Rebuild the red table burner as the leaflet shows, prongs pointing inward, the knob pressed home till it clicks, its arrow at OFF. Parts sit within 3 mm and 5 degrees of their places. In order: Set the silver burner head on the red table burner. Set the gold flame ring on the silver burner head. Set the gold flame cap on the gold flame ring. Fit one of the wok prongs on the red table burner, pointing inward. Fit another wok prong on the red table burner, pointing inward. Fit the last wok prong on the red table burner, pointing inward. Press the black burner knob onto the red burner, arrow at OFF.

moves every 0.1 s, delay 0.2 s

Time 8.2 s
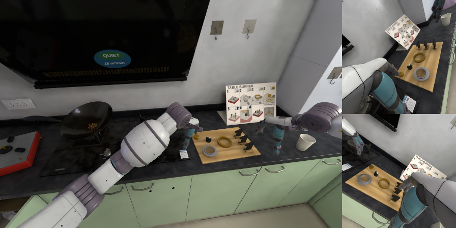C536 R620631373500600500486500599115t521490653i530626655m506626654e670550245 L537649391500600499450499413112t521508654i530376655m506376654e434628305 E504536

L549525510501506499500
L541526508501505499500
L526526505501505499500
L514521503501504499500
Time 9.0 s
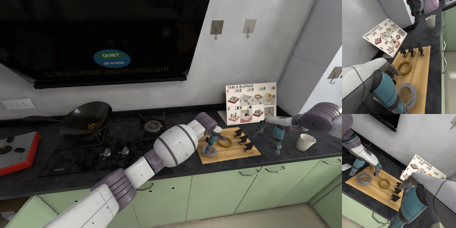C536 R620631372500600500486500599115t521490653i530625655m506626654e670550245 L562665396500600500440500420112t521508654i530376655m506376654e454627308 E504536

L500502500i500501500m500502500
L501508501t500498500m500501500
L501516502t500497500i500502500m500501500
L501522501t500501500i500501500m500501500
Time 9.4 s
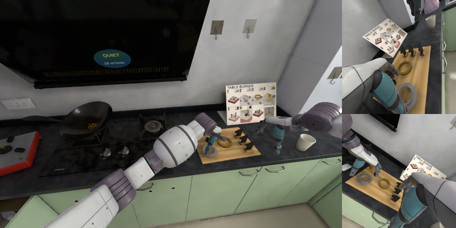C536 R620631372500600500486500599115t521490653i530626655m506626654e670550245 L562665396500600500440500420111t521508654i530377655m506377654e454627307 E504536

L501524500t500501500i500499500
L501522500t500494501i500503501m500502500
L500518501t500501500i500501500
L499513501500500500500t500499499i500504499m500504500
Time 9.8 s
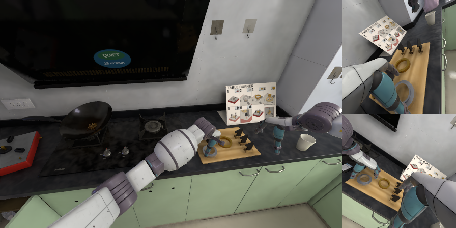C536 R620631372500600500486500599115t521490653i530625655m506626654e670550245 L562675396500600500440500420109t521507654i530378655m506378654e456629305 E504536

L499510500t500497499i500506499m500507500
L500505500t500492499i500508499m500510500
Lt500491500i500509500m500511500
Lt500490500m500511500
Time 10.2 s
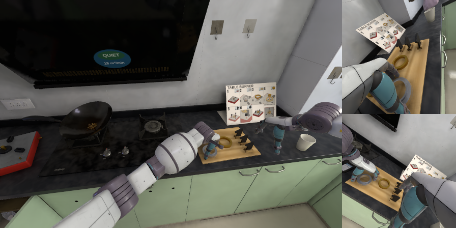C536 R620631372500600500486500599115t521490653i530626655m506626654e670550245 L562680396500600500440500420097t522502654i530385654m506384654e457630304 E504536

Lt500490500i500507500m500505500
Lt499500500i500502500m499500500
Lt500494501i500505501m500502500
Lt500488501i500508501m500504500
Lt501483500i500510500m500506499
hold
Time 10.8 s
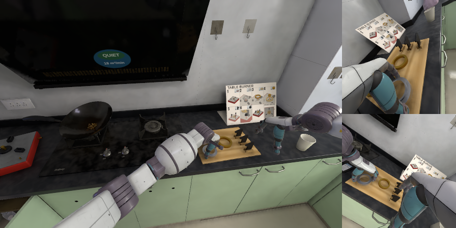C536 R620631372500600500486500599115t521490653i530625655m506626654e670550245 L562680396500600500440500420082t522495653i530393655m505392654e457630304 E504536

hold
Lt500485500
hold
R499501501 L500498500
R495504508 L500489500e496495504
R490509516 L499477500
R483514526 L492463500500498500500
R479520534 L483455497499495500500
R474522540e480508547 L469452496499493500500
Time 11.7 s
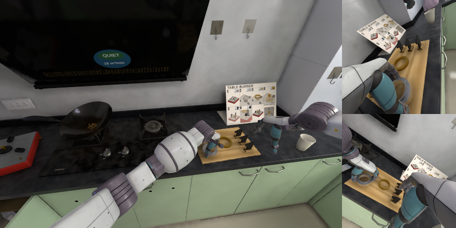C536 R616634379499600500486500599115t521490653i530625655m506626654e667552253 L561672396500600500441500420082t521495653i530393655m505392654e454628306 E504536

R472523544e476508549 L457454495500492500500
R471524545 L447460494500492500500
R471525545 L444463492499492500500
R472526544 L443467492498493501500
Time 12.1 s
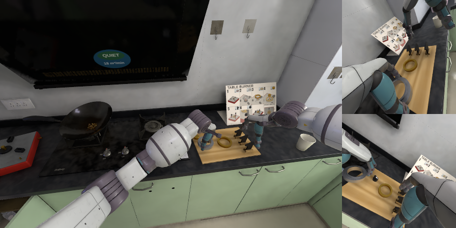C536 R605644396499600499486501599115t521490653i530625655m506626654e658556273 L545653394501600501450501414082t521495653i530393655m505392654e441628306 E504536

R473527543 L444467492499493501500e458495497
R478530536 L444467492499493501500
R483531527 L443467491499492501500
R491527516 L442467490499492501500
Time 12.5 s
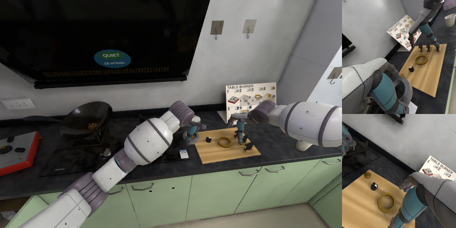C536 R594656413499600499486501599115t521490653i530626655m506626654e644563290 L522639391501600501459501409082t521495653i530393655m505392654e423627304 E504536

R496520507 L443466489499493501500
R500511502 L443466489499493500500
R500504500 L444467489499492500500
L447470490499492501500
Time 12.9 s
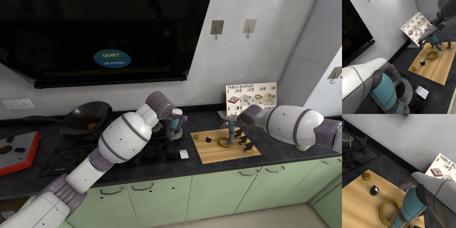C536 R592665418500600499486501599115t521490653i530625655m506626654e638568295 L498625387501600501469501405082t521495653i530393655m505392654e408624300 E504536

L453473492499492501500e470486495
L464479494499493501500
L475486496499493501500
L488493498
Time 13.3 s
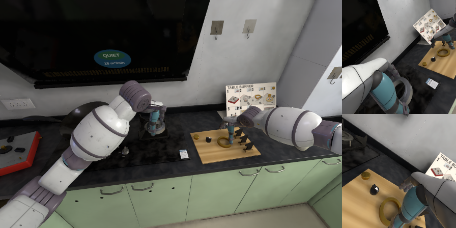C536 R592665418500600500486500599115t521490653i530625655m506626654e639569295 L479614383501600501480501402082t521495653i530393655m505392654e395620297 E504536

hold
hold
R500500500
R500501500t500501500i500501500m500498500
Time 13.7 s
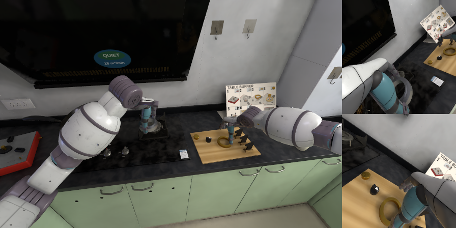C536 R592665418500600500486500599115t521490653i530625655m506626654e638569295 L475613383500600500484500401082t521495653i530393655m505392654e394619297 E504536

R500508499t500503500i500498500m500497500
R500516499i500498500
R500522498500500499500
R500524499i500503498e494508504
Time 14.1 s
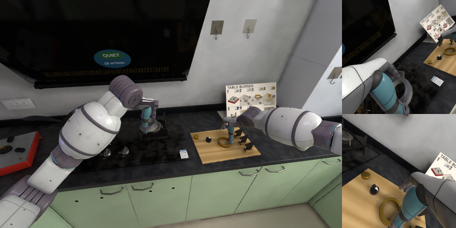C536 R592668418500600500486500599109t521492653i530620656m506623654e638570295 L475613383500600500484500401082t521495653i530393655m505392654e394619297 E504536

R500521500i500505498
R500517500t500496499i500510497m500498500
R500512500m500494500
R500509500m500491500
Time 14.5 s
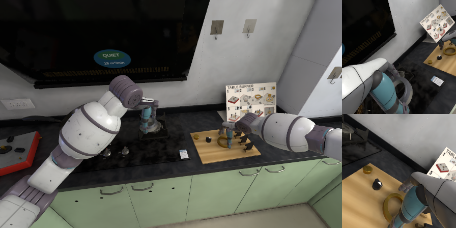C536 R592677417501600500486500599108t521493653i529620656m506623654e635574296 L475612382500600500484500401082t521495653i530393655m505392654e394619297 E504536

R500505500m500490500
Rm500490500
Rt500503501i500503499m500501500
Rt500508502i501500500m500501500
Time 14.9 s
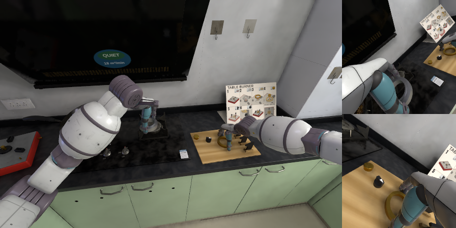C536 R592679417501600500486500599107t521490653i529624655m506611654e634575297 L475612382500600500484500401082t521495653i530393655m505392654e394619297 E504536

Rt500513502i500497501m500499500 Lt501485500i499509500m501505500
Rt500516502i500494501m500496499
Rt500494498i500506498m500499500
R500500500i500504498
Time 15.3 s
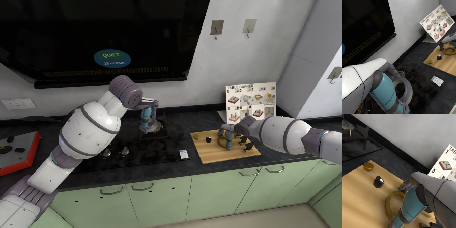C536 R592679417501600500486500599095t521500655i530620656m506611654e635575297 L475612383500600500484500401082t521495653i530393655m506392654e394619297 E504536

Ri500500498
Ri500493499
Rt500499500i500491500
Ri500490500
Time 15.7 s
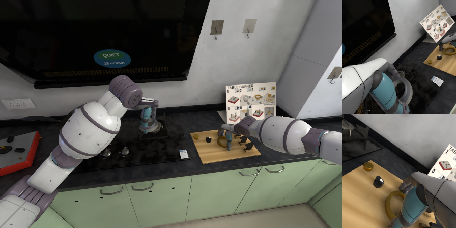C536 R592679417501600500486500599102t521493653i530619654m506611654e635575297 L475612383500600500484500401082t521495653i530393655m506392655e394619297 E504536

Ri500490500
Ri500495500
Rt500506501i500499500m500499500
Rt500512502i500496501m500497500
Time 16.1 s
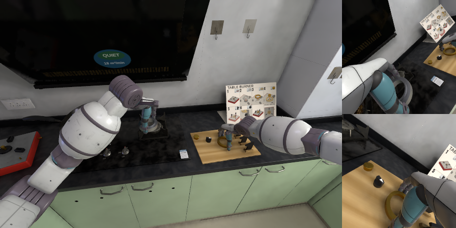C536 R592679417501600500486500599097t521492653i530609654m506611654e634575297 L475612382500600500484500401082t521495653i530393655m506392655e394619297 E504536

Rt500517503i500492501m500495500
Rt500513502
Rt500512501i500491500m500495500
hold
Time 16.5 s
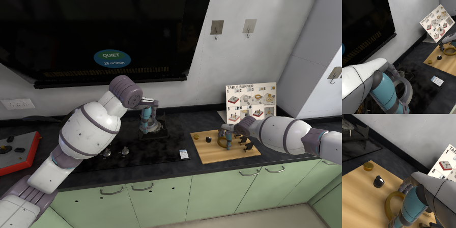C536 R592679417501600500486500599087t521500655i530608655m506608655e635575297 L475612383500600500484500401082t521495653i530393655m506392655e394619297 E504536

hold
R500491500
R500480499t500513501
R497465496
R491457491
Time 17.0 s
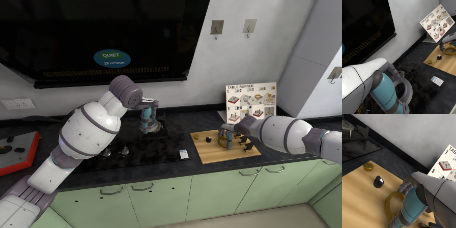C536 R592676417501600500486500599087t521500654i530607655m506608655e636573296 L475612382500600500484500401082t521495653i530393655m506392655e394619296 E504536

R482453483
R475454475
R471457471
R469458469
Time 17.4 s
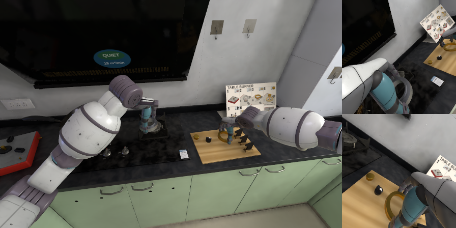C536 R585658411501600501486499599087t521500654i530607655m506608655e643565291 L475612383500600500484500401082t521495653i530393655m506392655e394619297 E504536

R467459468499500501500e510481491
R467459468e508481493
R467459469e506483495
R468461468e505485496
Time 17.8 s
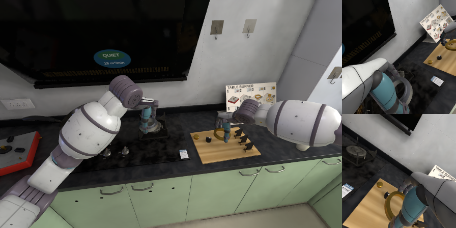C536 R572641399500600501486499599087t521500654i530607655m506608655e648558287 L475612383500600500484500401082t521495653i530393655m506392655e394619297 E504536

R468460468e503484498
R468459469e501483500
R471462472
R475467476t501512501m500496499
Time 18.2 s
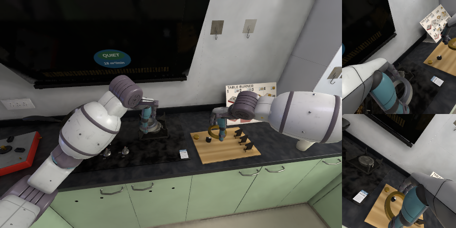C536 R557623384500600501486499599087t521500654i530607655m506608655e650551285 L475613383500600500484500401082t521495653i530393655m506392655e394619297 E504536

R481473482
R487481488
R494489494
hold
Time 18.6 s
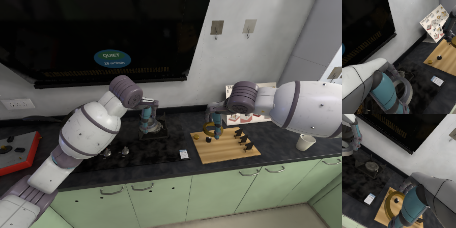C536 R550613377500600501486499599087t522500654i530607655m506608654e650547286 L475613383500600500484500401082t521495653i530393655m506392655e394619297 E504536

R500499500 Lt502485500
hold
hold
B501502503
